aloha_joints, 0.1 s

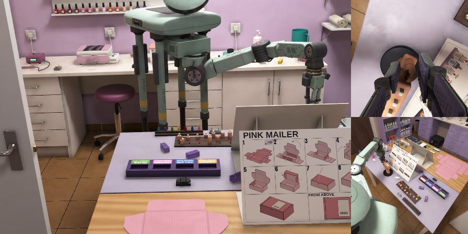R joints -52 110 90 62 73 100 -94, 814 213 166, 0 0 -100, 99 -12 0, 27. Torso joints 599. Base. Camera 1973 -1147 830, -80 47 -38, 52 86 -4
[-0.912, 1.921, 1.565, 1.075, 1.267, 1.742, -1.637, 0.22, 0.599, 0.000, 0.000, 0.000]

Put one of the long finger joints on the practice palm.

[-0.911, 1.921, 1.565, 1.074, 1.267, 1.743, -1.636, 0.22, 0.599, 0.000, 0.000, 0.000]
